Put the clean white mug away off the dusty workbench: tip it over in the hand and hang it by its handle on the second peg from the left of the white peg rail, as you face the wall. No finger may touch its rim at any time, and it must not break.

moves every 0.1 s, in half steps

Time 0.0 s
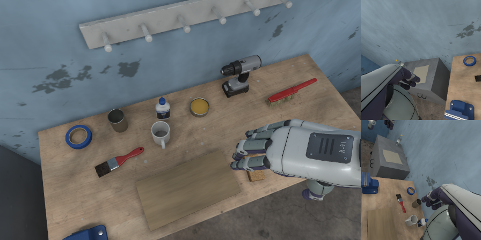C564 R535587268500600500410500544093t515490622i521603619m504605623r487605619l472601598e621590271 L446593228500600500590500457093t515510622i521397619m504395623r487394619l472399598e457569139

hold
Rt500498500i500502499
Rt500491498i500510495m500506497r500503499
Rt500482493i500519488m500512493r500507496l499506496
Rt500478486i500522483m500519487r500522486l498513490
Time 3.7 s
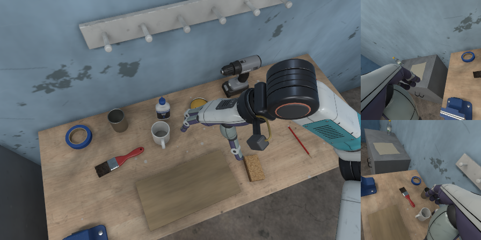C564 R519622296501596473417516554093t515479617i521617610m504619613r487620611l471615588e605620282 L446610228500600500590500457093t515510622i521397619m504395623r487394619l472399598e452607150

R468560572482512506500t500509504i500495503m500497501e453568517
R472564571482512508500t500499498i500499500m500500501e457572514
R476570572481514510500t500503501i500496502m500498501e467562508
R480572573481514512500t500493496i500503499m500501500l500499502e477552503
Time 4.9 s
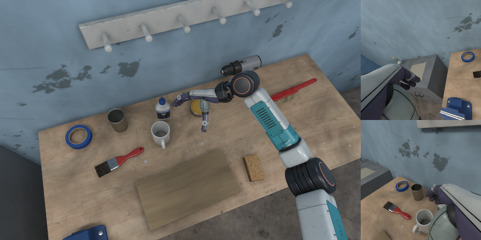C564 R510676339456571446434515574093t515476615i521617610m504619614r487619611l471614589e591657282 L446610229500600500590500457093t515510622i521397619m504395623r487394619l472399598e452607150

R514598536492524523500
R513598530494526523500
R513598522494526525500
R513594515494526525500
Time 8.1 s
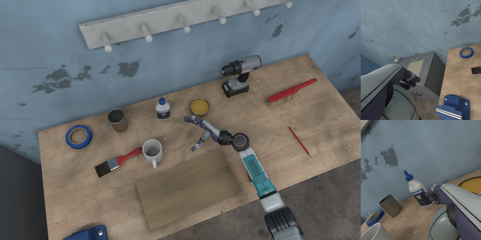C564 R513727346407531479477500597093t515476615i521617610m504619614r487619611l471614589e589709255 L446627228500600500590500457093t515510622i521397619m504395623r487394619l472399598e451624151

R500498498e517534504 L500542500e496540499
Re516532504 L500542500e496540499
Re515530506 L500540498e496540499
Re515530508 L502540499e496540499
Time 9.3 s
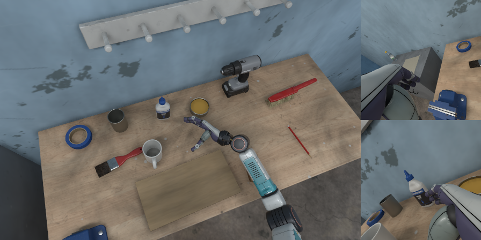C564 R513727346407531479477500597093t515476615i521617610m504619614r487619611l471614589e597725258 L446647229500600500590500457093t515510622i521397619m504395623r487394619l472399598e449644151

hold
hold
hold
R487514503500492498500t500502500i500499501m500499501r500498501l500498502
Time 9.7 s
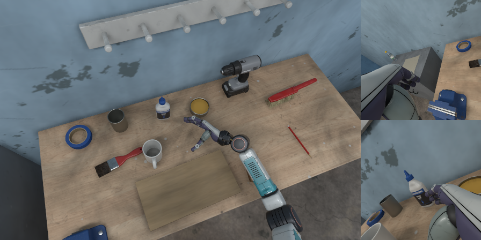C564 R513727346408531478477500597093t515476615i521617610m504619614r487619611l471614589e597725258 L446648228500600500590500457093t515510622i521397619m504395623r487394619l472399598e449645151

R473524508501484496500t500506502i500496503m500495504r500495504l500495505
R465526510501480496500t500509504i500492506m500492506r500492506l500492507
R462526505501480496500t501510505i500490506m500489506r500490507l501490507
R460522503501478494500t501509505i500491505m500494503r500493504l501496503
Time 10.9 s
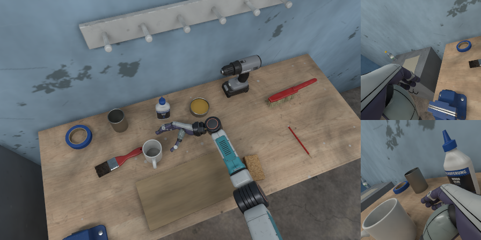C564 R488737341432540439433500575092t515495623i521601620m504603623r488605620l472601599e566712277 L446648228500600500590500457093t515510622i521397619m504395623r487394619l472399598e449645151

R470498480503484497500
R482498487
R495498497500498498500
hold
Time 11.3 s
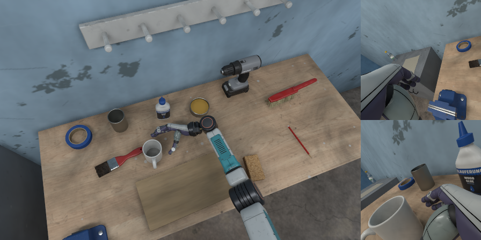C564 R485737339436542436429500571093t515491622i521603619m504605623r488605620l472601599e562709278 L446648228500600500590500457093t515510622i521397619m504395623r487394619l472399598e449645151

R502498500 L500500500
R499500498500498500500 L500500500
R488498489500492500500
R477496478502486499500
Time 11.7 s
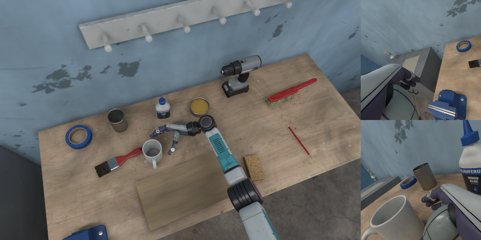C564 R483737338439542433427500568093t515491622i521603619m504605623r488605620l472601599e560708279 L446648229500600500590500457093t515510622i521397619m504395623r487394619l472399598e449645151

R468496470502482499500
R468496463502480499500
R469498466502482499500
R476502472502488499500
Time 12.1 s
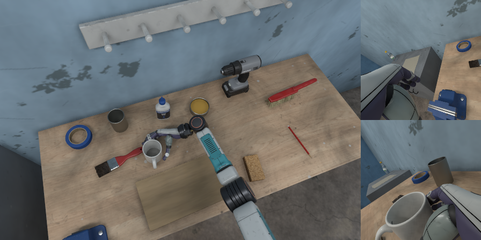C564 R476737330449544426418500557093t515491622i521603619m504605623r488605620l472601599e553706279 L446648229500600500590500457093t515510622i521397619m504395623r487394619l472399598e449645151

R487500485500494500500
hold
hold
hold
Rt500504500i500497501m500497500r500497500l500498501 L501500496
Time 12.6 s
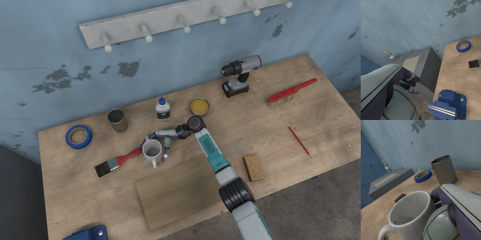C564 R475737329450544426417500556093t515491622i521603619m504605623r488605620l472601599e552706279 L446648229500600500590500456093t515510622i521397619m504395623r487394619l472399598e449645151

Rt500507500i500494502m500493500r500493500l500495503
Rt500510500i500491502m500490500r500490500l500493503
Rt500511500i500501500m500489500r500490500l500495503 L500498500
Rt500505500i500503499m500495500r500496500l500495502
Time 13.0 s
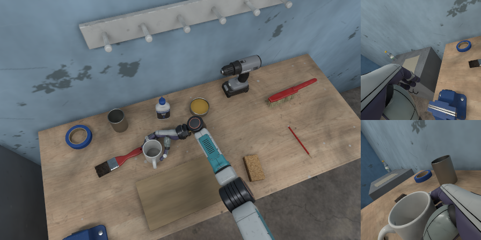C564 R475737329450544426417500556080t515501622i521597621m504595623r488595620l472595602e552706279 L446648228500600500590500457093t515510622i521397619m504395623r487394619l472399598e449645151

Rt500504500i500507498m500495500r500496500l500499500
Rt500503500i500502499m500499500r500501500
Rt501513500i500496501m500497500l500501500
Rt501521499i500490503m500494500
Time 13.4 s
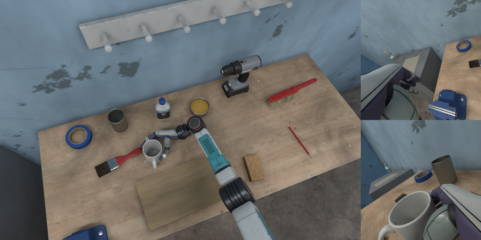C564 R475737329450544426417500556077t515504622i521601620m504593623r488593620l472594602e552706279 L446648228500600500590500457093t515510622i521397619m504395623r487394619l472399598e449645151

Rt501522499m500493500
Ri500492502m500490500
Rt501521498i500490502m500489499r500498500l500499501
hold
Ri500492502
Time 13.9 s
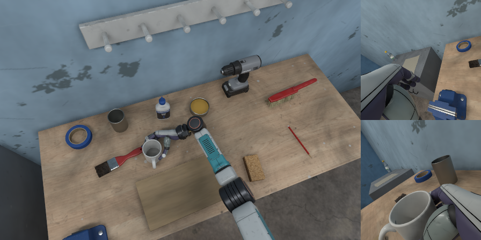C564 R475737329450544426417500556074t515507622i521598621m504593623r488592620l472593603e552706279 L446648229500600500590500457093t515510622i521397619m504395623r487394619l472399598e449645151

hold
hold
hold
hold
hold
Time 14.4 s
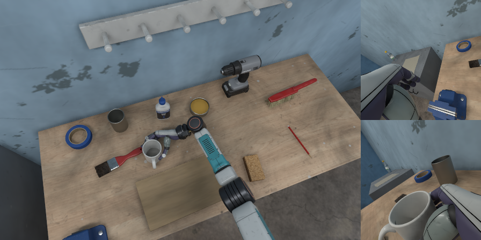C564 R475737329450544426417500556074t515506622i521598621m504592623r488592620l472592603e552706279 L446648229500600500590500457093t515510622i521397619m504395623r487394619l472399598e449645151

hold
R500490500500502500500
R501472502498504501500
R504450507493512504500 L500500498
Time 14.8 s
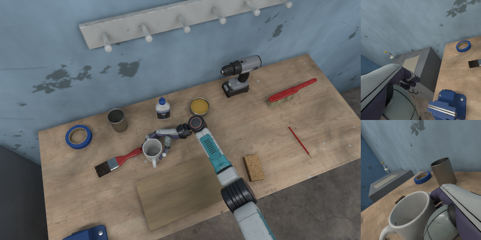C564 R476733330447542426419501558074t513506622i521598621m504592623r488592620l472592603e554707278 L446648229500600500590500456093t515510622i521397619m504395623r487394619l472399598e449645151

R503432513488520507500 L499500498
R504426517485524509500
R505424522483528510500e540518495
R507428522481528512500e541518493
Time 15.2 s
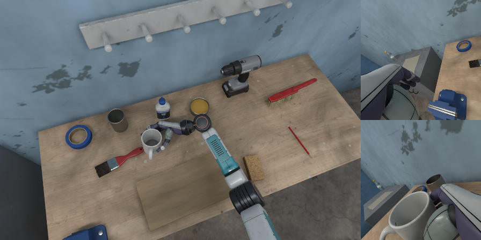C564 R476718334432531434431503572074t513506622i521598621m504592623r488592620l472592603e562712277 L446648228500600500590500457093t515510622i521397619m504395623r487394619l472399598e449645151

R507430520480528514500e534516494
R509430523480530514500t504522497i499493501m501491500
R509432523481528512500
R509434523480528514500
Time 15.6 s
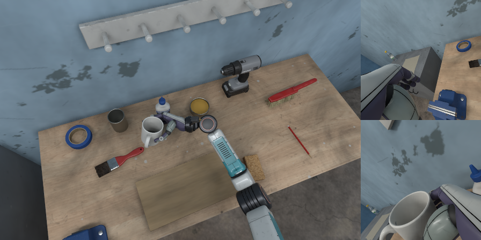C564 R477702340417515447447509585074t514506622i521598621m504593623r488592620l472592603e569714276 L446648229500600500590500457093t515510622i521397619m504395623r487394619l472399598e449645151

R507436522478528513500r500498500
R507436522478528513500
R507436522480528514500
R507438522480526514500
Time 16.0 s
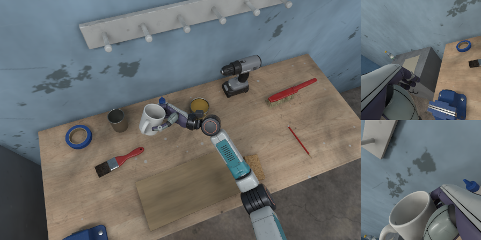C564 R478689345407499464465518592074t514506622i521598621m504593623r488592620l472592603e573715275 L446648229500600500590500457093t515510622i521397619m504395623r487394619l472399598e449645151

R509438523480526516500
R509438523480526516500
R509440523478526515500
R508438525477526517500
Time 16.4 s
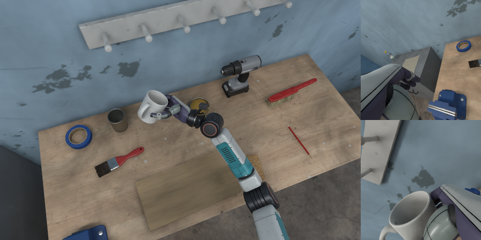C564 R479675352402484485481530593074t514506622i521598621m504593623r488592620l472592603e576713276 L446648229500600500590500457093t515510622i521397619m504395623r487394619l472399598e449645151

R509438523479526518500
R511440523479524518500
R513440524479524518500
R512442528479524518500
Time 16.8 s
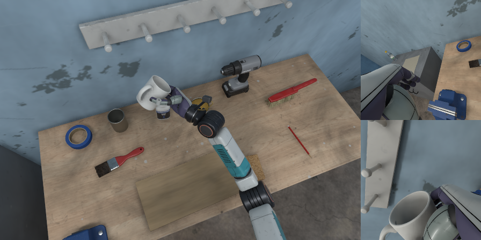C564 R481662358404471506493542591074t514506622i521598621m504593623r488592620l472592603e571711277 L446648228500600500590500457093t515510622i521397619m504395623r487394619l472399598e449645151

R512442528479524520500i500493502m501490500r499497500
R514442526479524520500
R514442526479524520500
R512446526481522520500r500499500
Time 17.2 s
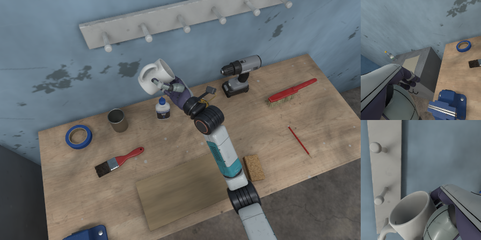C564 R485650365412460528501555583074t515506622i521599621m504592623r487591619l472592603e559710278 L446648229500600500590500456093t515510622i521397619m504395623r487394619l472399598e449645151

R513450524483520520500
R510458519486516517500
R509468515488512514500
R506480510494508509500
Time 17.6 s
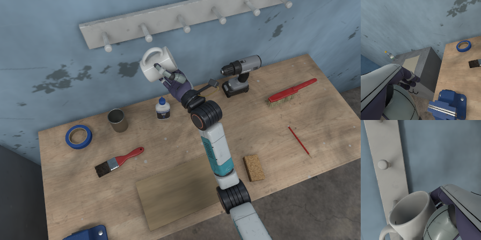C564 R487642370421454541503563577074t515506622i521599621m504593623r487592619l472592603e549706278 L446648229500600500590500457093t515510622i521397619m504395623r487394619l472399598e449645151

R503490503497504503500
hold
hold
L500498498
hold
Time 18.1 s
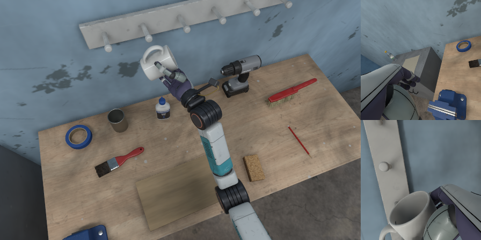C564 R487641370422454542504564577074t515506622i521599621m504593623r487592619l472592603e548706278 L446648229500600500590500457093t515510622i521397619m504395623r487394619l472399598e449645151

hold
R502494499
R505494497
hold
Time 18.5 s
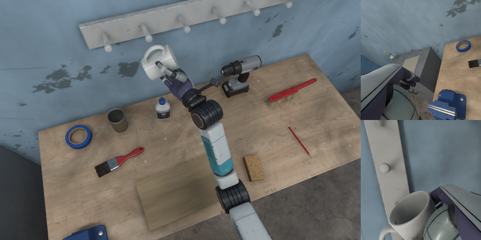C564 R488641370422454542504564577074t515506622i521599621m504593623r487592619l472592603e548705278 L446648229500600500590500456093t515510622i521397619m504395623r487394619l472399598e449645151

hold
hold
R490498514501502504500 L500498498
R485498529502506507500i499493502r501498500
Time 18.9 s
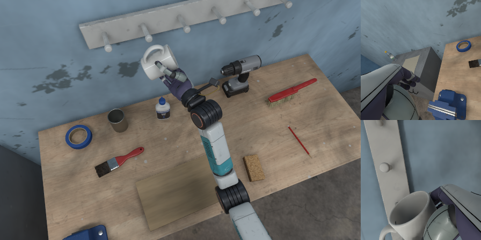C564 R488641370422454542504564577074t515506622i521599621m504593623r487592619l472592603e547705278 L446648229500600500590500457093t515510622i521397619m504395623r487394619l472399598e449645151

R483502537503508505500
R491502537503508505500
R494500534503504505500
R493500529501502502500
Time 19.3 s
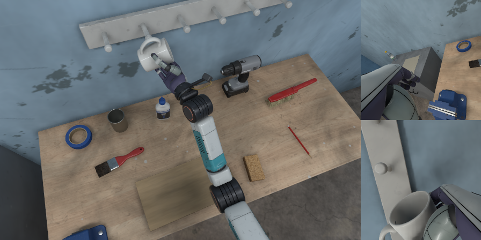C564 R484642379426449545504562578074t515506622i521599621m504593623r488592619l472592603e543701279 L446648229500600500590500457093t515510622i521397619m504395623r487394619l472399598e449645151

R491500527
R492500525
R492500525e502476511
R492502523
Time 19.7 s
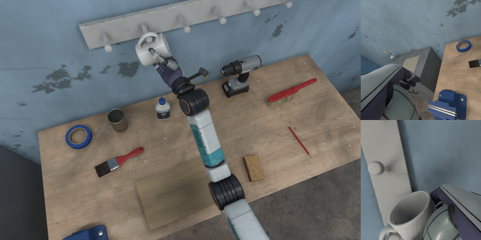C564 R482643385427449545505562578074t515506622i521599621m504593623r488592619l472592603e542696281 L446648229500600500590500457093t515510622i521397619m504395623r487394619l472399598e449645151

R493504521
R492504515
R493506511
R494506507
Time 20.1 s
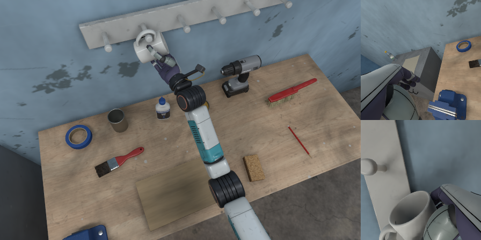C564 R480644389427449545505562578074t515506622i521599621m504593623r488592619l472592603e541693282 L446648229500600500590500457093t515510622i521397619m504395623r487394619l472399598e449645151

R498502501
Rt501522498i500494501m500490500r500499500
hold
hold
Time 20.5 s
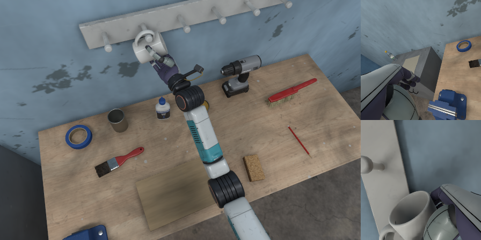C564 R479645390427449545505562578074t515506622i521599621m504592623r488592619l472592603e540692282 L446648228500600500590500457093t515510622i521397619m504395623r487394619l472399598e449645151

R504498501
hold
Rt501511500i500497501m500495500r500499500
Rt501500500i500501500m500501500r500499500
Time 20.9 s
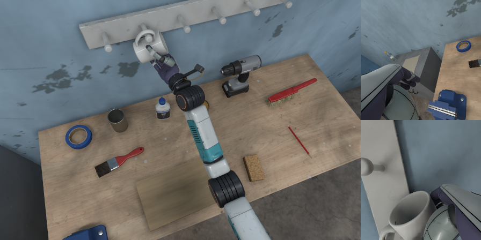C564 R480645390427449545505562578075t514506622i521599621m504593623r487592619l472592603e541692282 L446648229500600500590500456093t515510622i521397619m504395623r487394619l472399598e449645152

R499498498t500499500r500501500
Rm500501500l500501500
Ri500501500m500501500r500502500l500502499
Rt500499500m500501500r500502500
Rt500495500i500504499m500505500r500506500l500504498
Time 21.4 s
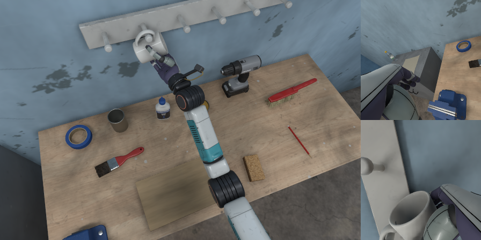C564 R479645390427449545505562578080t514503622i521601620m503595623r487594619l472594602e540692282 L446648229500600500590500457093t515510622i521397619m504395623r487394619l472399598e449645151

Rt501489500i500507497m500507500r500506500l500505497
Rt501491500i500506497
Ri500502499r500504500
Ri500498501m501501500r500503500
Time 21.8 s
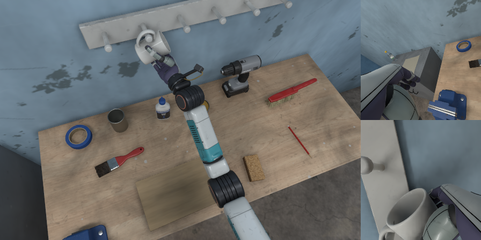C564 R479645390427449545505562578093t515494622i521607617m503601623r487601619l472599600e540692282 L446648229500600500590500457093t515510622i521397619m504395623r487394619l472399598e449645151

Ri500497502
Ri500497502
R502498499i500497501
R496500499i500497501
